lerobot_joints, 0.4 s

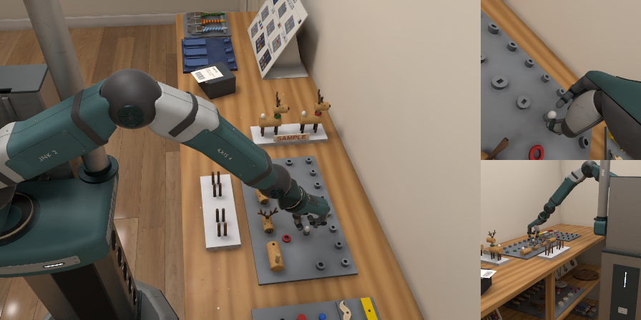R joints -92 55 84 4 0, 20 674 867, 0 0 -100, -4 100 0, 14, tips 15 27 124, 16 67 125, 7 43 74. Torso joints 673. Base. Camera 595 404 1707, -70 10 -71, 13 99 2
{"j1.pos": -92.1, "j2.pos": 55.3, "j3.pos": 83.8, "j4.pos": 3.8, "j5.pos": 0.1, "grip.pos": 14, "thumb_x.pos": 15.2, "thumb_y.pos": 26.7, "thumb_z.pos": 124.1, "index_x.pos": 15.5, "index_y.pos": 67.3, "index_z.pos": 125.2, "middle_x.pos": 6.6, "middle_y.pos": 43.1, "middle_z.pos": 73.7, "t1.pos": 672.9, "forward.pos": 0.0, "left.pos": 0.0, "turn_left.pos": 0.0}

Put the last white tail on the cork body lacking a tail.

{"j1.pos": -92.2, "j2.pos": 56.5, "j3.pos": 83.4, "j4.pos": 3.1, "j5.pos": 0.1, "grip.pos": 14, "thumb_x.pos": 15.4, "thumb_y.pos": 25.9, "thumb_z.pos": 123.9, "index_x.pos": 15.5, "index_y.pos": 67.6, "index_z.pos": 125.7, "middle_x.pos": 6.6, "middle_y.pos": 43.2, "middle_z.pos": 74.0, "t1.pos": 672.9, "forward.pos": 0.2, "left.pos": 0.0, "turn_left.pos": 0.0}
